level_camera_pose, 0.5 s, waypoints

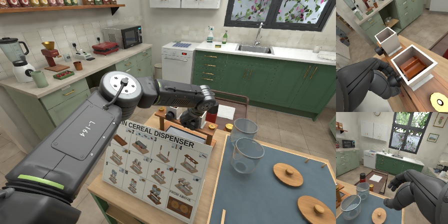R 517 202 245, -37 84 39, 48 -19 86, 26, tips 12 20 104, 20 58 105, 5 59 106, -8 34 55, -18 32 50. L 109 465 527, 33 94 3, 80 -26 -55, 27, tips 13 -18 104, 21 -59 105, 5 -57 105, -9 -36 47, -19 -35 43. Base. Head 25 36. Camera 655, 0 59 81, 100 0 0
R629551311463584539548481586026t500500500i500500500m500500500r500500500l500500500 L527616382533594503580474445027t500500500i500500500m500500500r500500500l500500500 B500500500 E500500

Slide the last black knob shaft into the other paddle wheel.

Rt500499500 L528616384532595502580474445013t503468488i497519494m500514494
